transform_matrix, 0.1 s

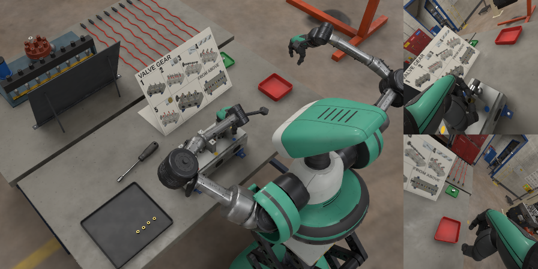R 472 -400 252, -1 0 -100, 97 -26 -1, 22, tips 15 21 124, 16 72 125, 6 44 74, -10 40 66, -21 39 60. L 433 -9 155, 0 1 -100, -90 44 1, 8, tips 18 -31 107, 18 -63 108, 6 -44 73, -10 -41 64, -21 -39 58. Base. Camera -257 697 1404, 47 -38 -80, -65 -76 -2
right matrix: 0.256 0.967 -0.006 0.472 0.967 -0.256 0.000 -0.400 -0.001 -0.006 -1.000 0.252; gripper: 0.022; thumb: 0.015 0.021 0.124; index: 0.016 0.072 0.125; middle: 0.006 0.044 0.074; ring: -0.010 0.040 0.066; little: -0.021 0.039 0.060
left matrix: -0.444 -0.896 -0.005 0.433 -0.896 0.444 0.013 -0.009 -0.010 0.010 -1.000 0.155; gripper: 0.008; thumb: 0.018 -0.031 0.107; index: 0.018 -0.063 0.108; middle: 0.006 -0.044 0.073; ring: -0.010 -0.041 0.064; little: -0.021 -0.039 0.058
base: 0.000 0.000 0.000

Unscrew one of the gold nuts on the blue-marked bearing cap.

right matrix: 0.256 0.967 -0.006 0.472 0.967 -0.256 -0.001 -0.400 -0.002 -0.006 -1.000 0.251; index: 0.016 0.073 0.125
left matrix: -0.757 -0.654 -0.007 0.436 -0.654 0.757 0.003 -0.009 0.003 0.006 -1.000 0.154; thumb: 0.018 -0.030 0.107; index: 0.019 -0.063 0.108; middle: 0.006 -0.044 0.074; ring: -0.010 -0.041 0.065; little: -0.021 -0.039 0.059
